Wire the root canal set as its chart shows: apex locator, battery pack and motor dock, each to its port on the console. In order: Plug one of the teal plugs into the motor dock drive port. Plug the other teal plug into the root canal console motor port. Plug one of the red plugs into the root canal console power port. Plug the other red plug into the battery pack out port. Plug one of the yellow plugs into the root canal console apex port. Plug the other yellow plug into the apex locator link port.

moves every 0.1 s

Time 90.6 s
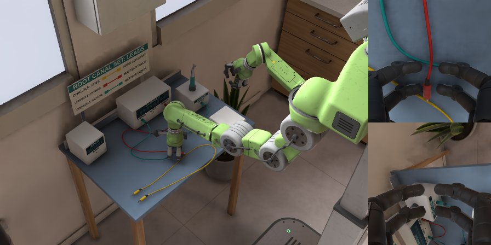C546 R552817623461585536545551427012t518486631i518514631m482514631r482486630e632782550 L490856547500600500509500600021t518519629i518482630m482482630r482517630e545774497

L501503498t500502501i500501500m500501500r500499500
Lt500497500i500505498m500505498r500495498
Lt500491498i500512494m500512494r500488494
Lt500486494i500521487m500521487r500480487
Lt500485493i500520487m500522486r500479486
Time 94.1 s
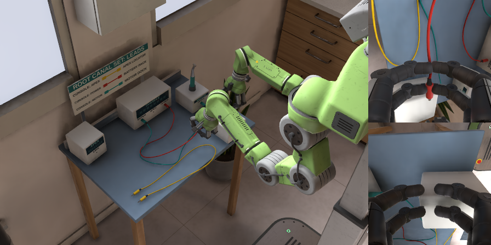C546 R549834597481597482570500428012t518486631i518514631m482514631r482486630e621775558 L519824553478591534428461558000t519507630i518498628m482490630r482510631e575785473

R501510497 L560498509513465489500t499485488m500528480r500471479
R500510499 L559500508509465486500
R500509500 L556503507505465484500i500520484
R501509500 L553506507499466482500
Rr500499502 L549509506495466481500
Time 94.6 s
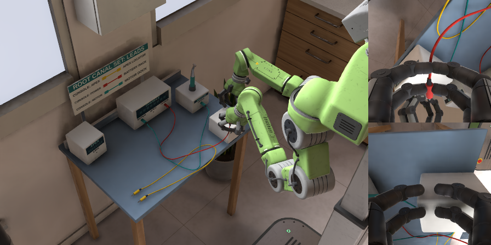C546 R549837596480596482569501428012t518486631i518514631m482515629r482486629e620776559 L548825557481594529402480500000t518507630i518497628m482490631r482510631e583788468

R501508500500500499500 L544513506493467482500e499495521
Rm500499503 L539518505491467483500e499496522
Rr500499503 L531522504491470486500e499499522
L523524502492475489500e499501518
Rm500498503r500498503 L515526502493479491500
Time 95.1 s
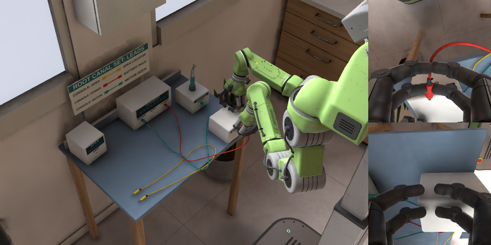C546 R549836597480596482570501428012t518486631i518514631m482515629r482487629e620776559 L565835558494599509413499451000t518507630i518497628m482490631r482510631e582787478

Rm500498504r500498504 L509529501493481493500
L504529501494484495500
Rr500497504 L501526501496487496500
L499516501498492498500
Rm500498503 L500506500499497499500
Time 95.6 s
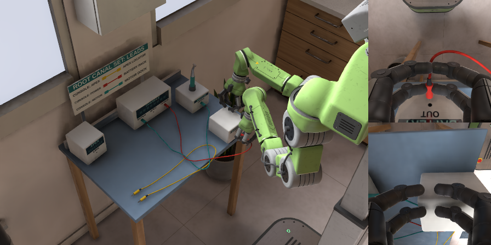C546 R549836597480596482570501428012t518486631i518514631m482515630r482487630e620776559 L567847558500600500427500432000t518507630i518497628m482490631r482510631e581789483

hold
Rr500496503
hold
L499500500
L498500500
L498501500
Rm500498504r500496504
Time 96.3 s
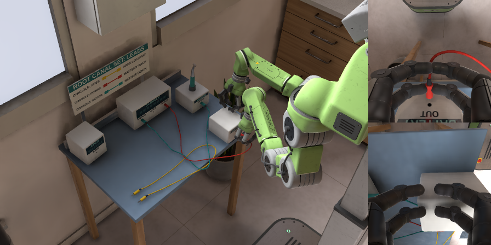C546 R549836597480596482570501428012t518486631i518514631m482514630r482487630e620776559 L567847558500600500426500432000t518507630i518497628m482490631r482510631e581789483

hold
Rr500495504 L499500501
hold
L498501501502500501500
L498502502505500504500
Rm500499503 L497503503505500505500
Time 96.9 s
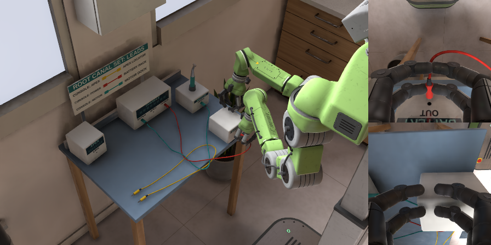C546 R549836596480596482570501428012t518486631i518514631m482514631r482486631e620776559 L566848559496600504426500432000t518507630i518497628m482490631r482510631e581790482

Rr500495503 L496502504504500504500
L496502504
L496501504
L495500505
L495500505
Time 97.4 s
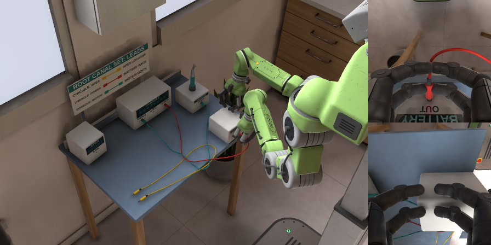C546 R550836596480596482570501428012t518486631i518514631m482514631r482486630e620776559 L564848561494600506426500432000t518507630i518497628m482490631r482510631e581791481

Rm500500503 L496500504
hold
L497500502
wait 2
Rm500501503 L495500505
L492500507
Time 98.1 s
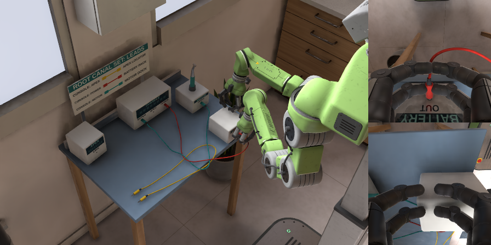C546 R550836596480596482570501428012t518486631i518514631m482513630r482486630e620776559 L564848561494600506426500432000t518507630i518497628m482490631r482510631e581791482

L491499509
L490499510
Rm500502503 L492500508
hold
hold
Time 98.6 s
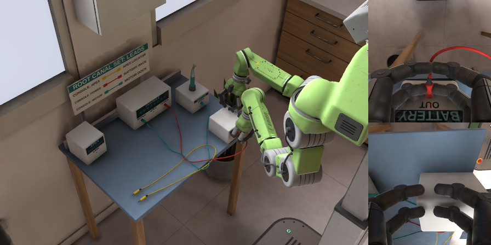C546 R550836596480596482570501428012t518486631i518514631m482513630r482485630e620776559 L562848563494600506426500432000t518507630i518497628m482490631r482510631e580790484

Rm500503503r500497504 L496500503
L499500500
Rm500503503 L500500499
Lt500485489m500528480r500472479
Rm500502504 Lt500491493i500512491m500520487r500479486
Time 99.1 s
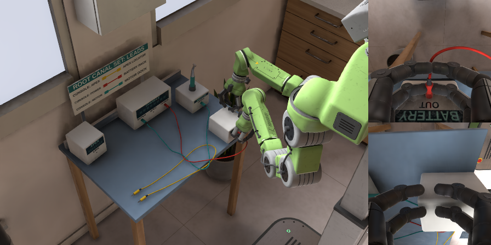C546 R549836597480596482570501428012t518486631i518514631m482515630r482487630e620776559 L563848562494600507426500433000t518507630i518497628m482490631r482510631e581790483

Lt500503500i500496499m500504496r500496495
Rm500501504r500494504 L499500501t500511501i500484502m500492499r500508499
R501508500 Lt500513502i500483503m500490500r500510499
R501503500 L501497499t500509501m500490501r500510500
R501495499r500493504 L503494496m500495501r500505500
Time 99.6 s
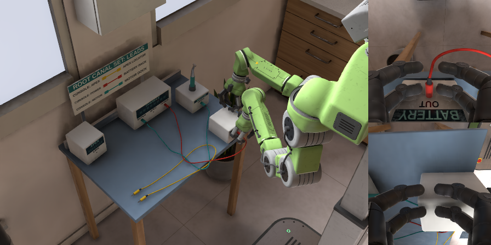C546 R549836597481596482570500428012t518486631i518514631m482515631r482487631e620776559 L562848562494600507426500432022t518520631i518482630m482481631r482519631e581790483

R501487499 L504488496t500500499m500499500r500501500
R501480499t500497500i500502500m500504502r500493502 L504482496
R501484499t500492500i500508500m500507498r500494498 L502471496502500501500
R501493498t500489500i500511500m500510497r500493497 L495462496505500503500
L476464496508500505500
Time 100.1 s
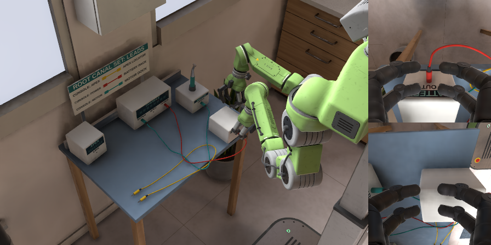C546 R550830597481597482569500428026t518479631i518521631m482522632r482477632e621774558 L563836561492599510426501433024t518520630i518480631m482480631r482520631e582788480

Rr500497499 L456472495511500507500
Rr500499499 L442484494513500509500
R501500497500501500500i500501500 L437494493514500510500
R507498484502507500500 L438500493514500510500
R513496469504514499500 L441501493514500510500
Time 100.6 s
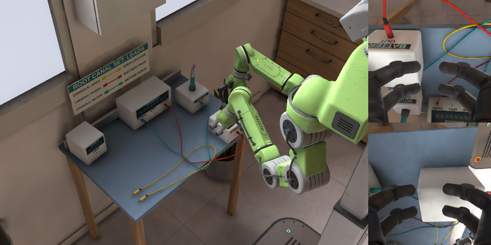C546 R550830595481597484567501426035t518474631i518526631m482526631r482474630e622776556 L534828559479593532425506434024t518520630i518480631m482480631r482520631e580791472

R519495454506520499500 L453500494513500509500
R522494446507524500500 L466500495510500507500
R523494445506525502500 L482500497
R522494449505524502500 L494500499502500502500
R517496460504519502500
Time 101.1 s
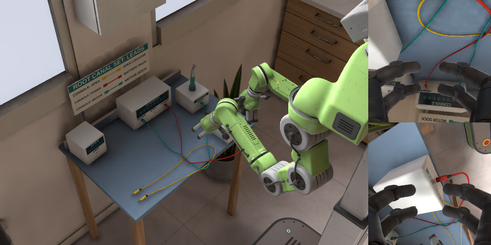C546 R561827570476597503532511406035t518474631i518526631m482526631r482474630e643784536 L519828557471585544425508435024t518520630i518480631m482480631r482520631e579793468

R512498471503513502500 L501501501
R506499485501507501500
hold
hold
hold
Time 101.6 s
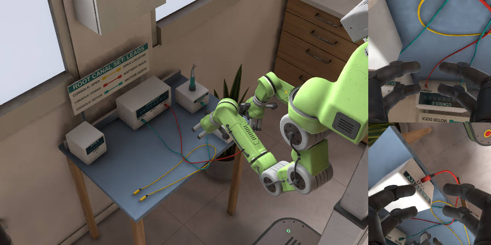C546 R564827563475597509520514403035t518474631i518526631m482526631r482474630e649786532 L519828558470585544425507435024t518520630i518480631m482480631r482520631e579794468

R501499499
hold
L502499499
R501500498 L502499499
L502499499
hold
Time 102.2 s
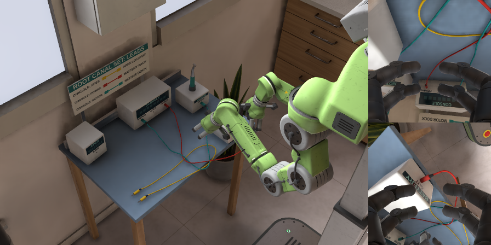C546 R564827562476597509520514403035t518474631i518526631m482526631r482474630e649786532 L519828557470585544425507435024t518520630i518480631m482480631r482520631e580794468

hold
hold
B503503505
B510510515
B519519528
B528527539
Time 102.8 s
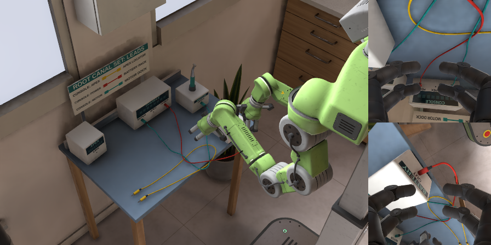C546 R557826559474596508524514404035t518474631i518526631m482526631r482474630e642786532 L513827553468585543427507432024t518520630i518480631m482480631r482520631e575794466

B535535550
B541541559
B545546565
B547548570
B547549571
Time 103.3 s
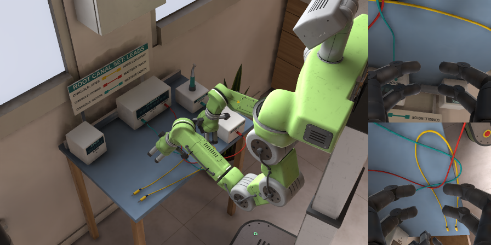C546 R510827540474597502544514411035t518474631i518526631m482526631r482474630e601786531 L469828524461585535443507418024t518520630i518480631m482480631r482520631e550794452

B546549570
B545547566
B541542561
B535535552
B528528541
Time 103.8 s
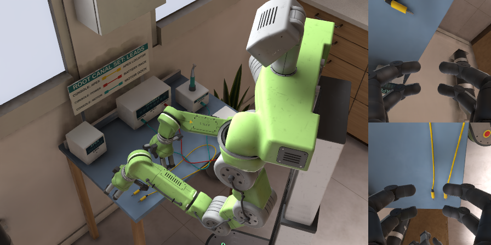C546 R469827507475597497563514423035t518474631i518526631m482526631r482474630e560786520 L431829482454585526463508407024t518520630i518480631m482480631r482520631e527794431

B521520530
B512511517
hold
hold
hold
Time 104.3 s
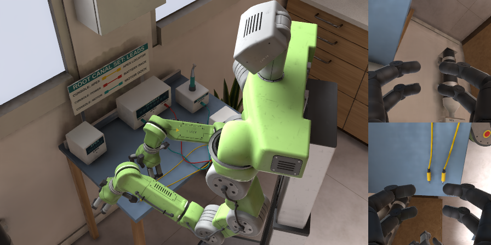C546 R460826498474597495567514427035t518474631i518526631m482526631r482474630e550786516 L425828471452585523469508405024t518520630i518480631m482480631r482520631e522794425

hold
hold
hold
hold
hold
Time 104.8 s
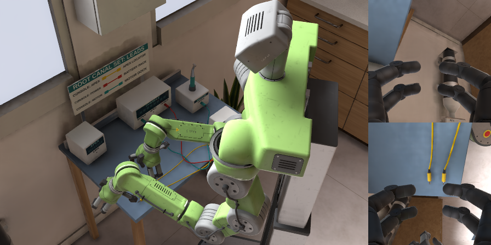C546 R460827498475597495567514427035t518474631i518526631m482526631r482474630e549786516 L424828471452585523469508405024t518520630i518480631m482480631r482520631e522794425

hold
hold
R499512502501500495500
R497525504502501490500
R496532505502501487500
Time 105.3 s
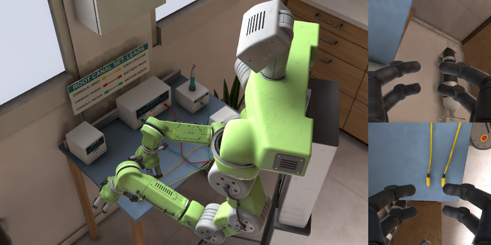C546 R460831499481598496567510427035t518474631i518526631m482526631r482474630e546786515 L425828471452585523469507405024t518520630i518480631m482480631r482520631e522794425

R496531505502501487500
R497528505502501488500
R499524504502501490500
R500514503
R500504501501500499500
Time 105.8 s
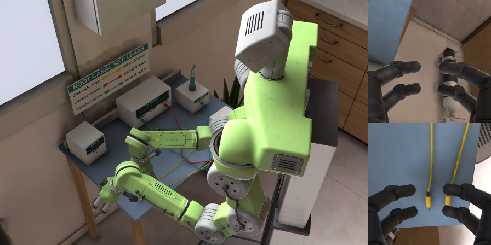C546 R458845501500600500567500426035t518474631i518526631m482526631r482474630e535786514 L424828471452585523469507405024t518520630i518480631m482480631r482520631e522794425

hold
R501499499500500500500
hold
R500501500t500503500i500497500m500497500r500503500
R497509498t500505500i500495500m500495500r500505500
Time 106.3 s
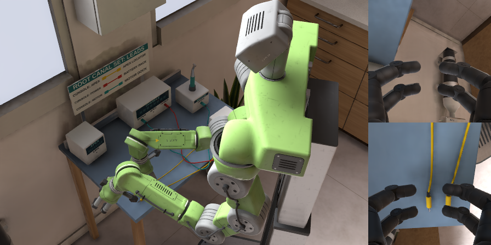C546 R458846501500600500567500426032t518476631i518524631m482525631r482475630e534786514 L424828471452585523469507405024t518520630i518480631m482480631r482520631e522794425

R494517495i500495500m500495500
R494520495t500503500i500495500m500495500r500505500
R496519498i500496500m500495500r500505500
R497514502t500502500
R497510504t500503500
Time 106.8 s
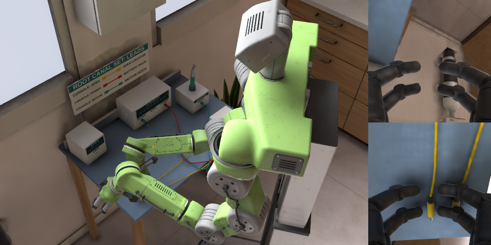C546 R455855500501600500567500426021t518481631i518518631m482518631r482482630e531788513 L424828471452585523469507405024t518520630i518480631m482480631r482520631e522794425

R497507504t500502499i500495498m500495498r500504499
R498506503t500501500i500499500m500500499r500500501
Rm500501500r500499500
R500501501i500502501r500498501
Rt500501501i500498501m500498501r500502501
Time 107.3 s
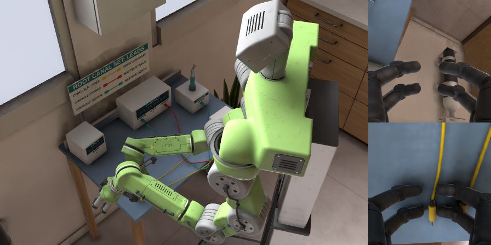C546 R454857501500600500567500426017t518483630i518516630m482517630r482483630e530788513 L425828471452585523469508405024t518520630i518480631m482480631r482520631e522794425

Rt500504501i500496501m500496501r500504501
Rt500505500r500504500
Rt500504500i500495500m500495500r500505500
Rt500503500i500495500m500495500r500505500
Rt500503500i500495500m500498500r500502500
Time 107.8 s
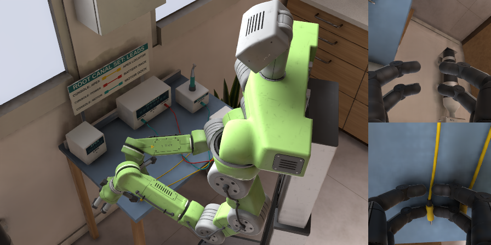C546 R454856501500600500567500426005t518489630i518510630m482512631r482488631e530788513 L424828471452585523469508405024t518520630i518480631m482480631r482520631e522794425

Rt500503500i500495500m500501500r500499500
R502502500t500504500i500495500
Rt500504500i500495500
Rt500504500i500495500
Rt500504500i500498500
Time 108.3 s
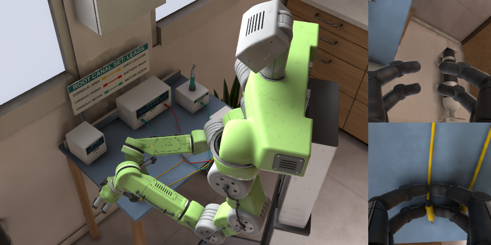C546 R454856501500600500567500426000t518492631i518507631m482513631r482487631e530788513 L425828471452585523469507405024t518520630i518480631m482480631r482520631e522794425

Rt500505496i500491494m500490495r500509495
Rt500512491i500481486m500481488r500519488
Rt500516486i500474479m500476482r500525482
Rt500516488i500475481m500478484r500523484
hold
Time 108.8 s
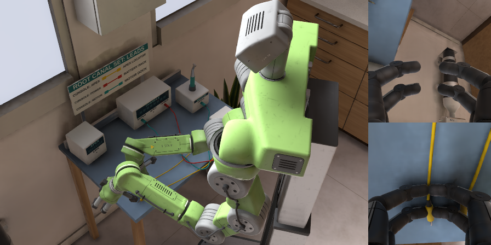C546 R454857501500600500567500426000t518493630i518506630m482510629r482490629e530788513 L424828471452585523469507405024t518520630i518480631m482480631r482520631e522794425

hold
Rr500523484
R502499500
R502494500
R501487500m500478484
R500480500t500516488
R501475500
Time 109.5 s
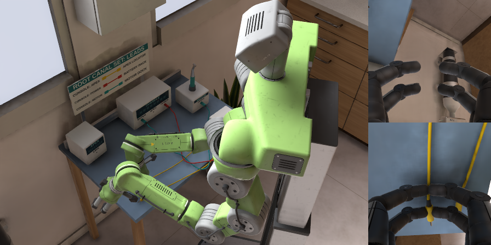C546 R454851501500600500567500426000t518493630i518505630m482510629r482490629e531787513 L424828471452585523469508405024t518520630i518480631m482480631r482520631e522794425

R501471500
R501476500
R501487499
hold
hold
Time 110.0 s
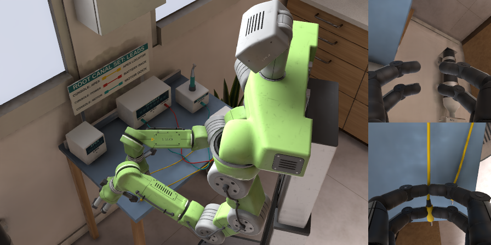C546 R454843501500600500567500426000t518493630i518505630m482510629r482490629e531785513 L424828471452585523469507405024t518520630i518480631m482480631r482520631e522794425

R500500500
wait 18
Rm500477484
hold
hold
Rt500517487
hold
hold
hold
hold
hold
hold
hold
hold
hold
hold
hold
hold
hold
hold
hold
R501482504501507505500
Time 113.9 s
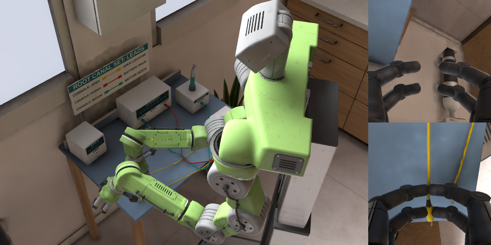C546 R454843501500600500567500426000t518493631i518505630m482510629r482490629e530785513 L424828471452585523469507405024t518520630i518480631m482480631r482520631e522794425

R501466510502515511500
R499463526502523516500
R498472542502527519500
R495482557500527520500i500475480
R494491563499526519500
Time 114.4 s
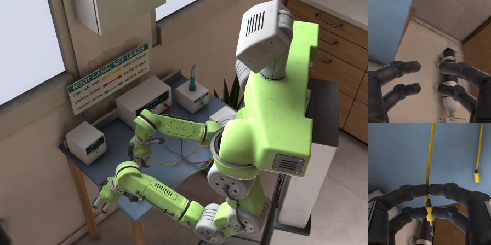C546 R452829517474596507533515407000t518493631i518506630m482510629r482490629e543787516 L425828471452585523469508405024t518520630i518480631m482480631r482520631e522794425

R497498566497525516500
R501500567495524514500
R508500566493523509500e509503504
R515499565491524505500e501499505
R522499563490524499500e493496509
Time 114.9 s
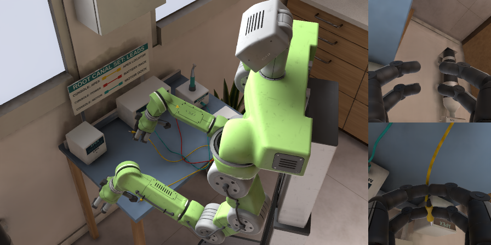C546 R453828551459591511488507401000t518493631i518506630m482510629r482490629e549790519 L424828471452585523469508405024t518520630i518480631m482480631r482520631e522793425

R528501560489523494500e487495513 Le500500500
R532502558489524490500
R534505555489524487500
R530509546491522486500
R524513535492519487500r500524484
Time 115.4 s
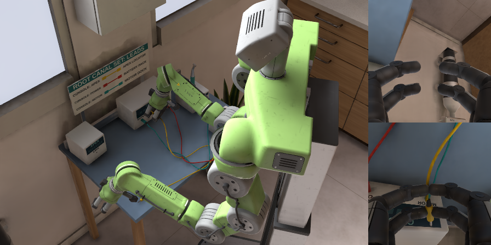C546 R469830580478597506449494414000t518493631i518506630m482510629r482490629e541787529 L424828472452585523469507405024t518520630i518480631m482480631r482520631e522793425

R517518524494516489500
R512520517496514490500
R508524510497512491500r500524483
R505525506498511493500
R502525502499509494500
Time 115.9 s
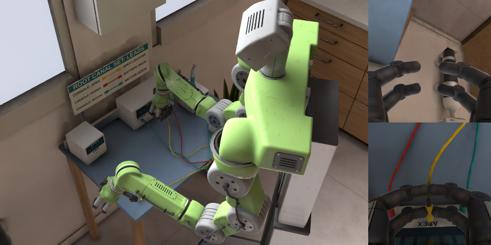C546 R475842588495600501429497430000t518493631i518506630m482510629r482490629e534786536 L424828472452585523469507405024t518520630i518480631m482480631r482520631e522793425

R501522500499507495500
R501514499
hold
hold
hold
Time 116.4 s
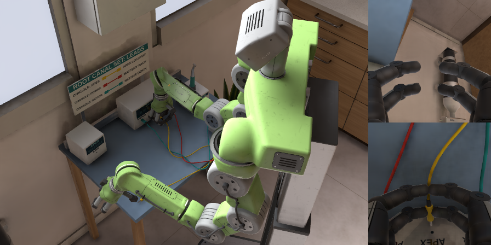C546 R475849589500600500425500434000t518493631i518506630m482510629r482490629e533787537 L424828472452585523469507405024t518520630i518480631m482480631r482520631e522793425

hold
R500499500500501500500
R499499501499500499500
R497497503498499498500
R495497505497499498500
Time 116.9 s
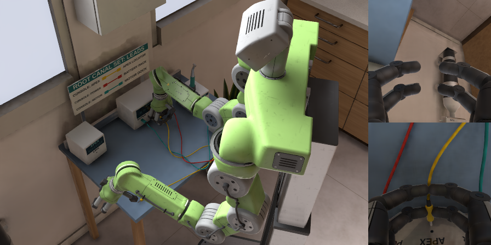C546 R474848589501600498425500434000t518493631i518506630m482510629r482490629e531786539 L424828472452585523469507405024t518520630i518480631m482480631r482520631e522793425

R495497505
R497499504
R497499503
R497499503
R496499503
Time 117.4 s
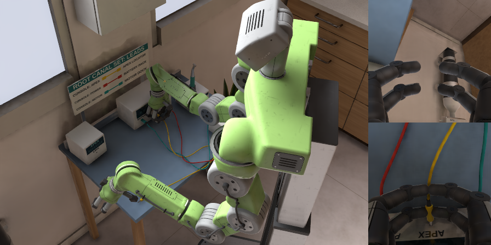C546 R472848591502600497425500434000t518493631i518506630m482509629r482490629e528784542 L425828472452585523469507405024t518520630i518480631m482480631r482520631e522793425

R497499503
hold
hold
hold
R500499500
